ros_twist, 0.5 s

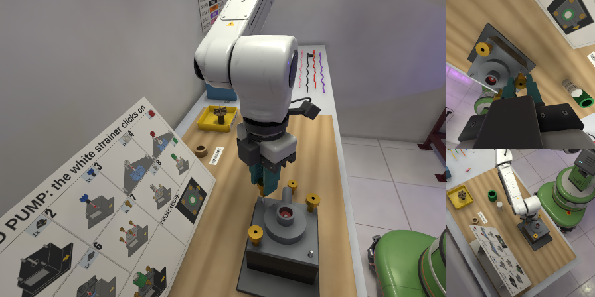R 708 147 163, 0 0 -100, 74 -68 0, 25. Base. Camera 691 446 494, 23 -74 -63, -97 -21 -10

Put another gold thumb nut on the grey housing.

twist: {linear: {x: 0.001, y: 0.001, z: -0.024}, angular: {x: 0.00, y: 0.00, z: 0.00}}
gripper: {position: 0.011}
cmd_vel: {linear: {x: 0.000, y: 0.000}, angular: {z: 0.000}}
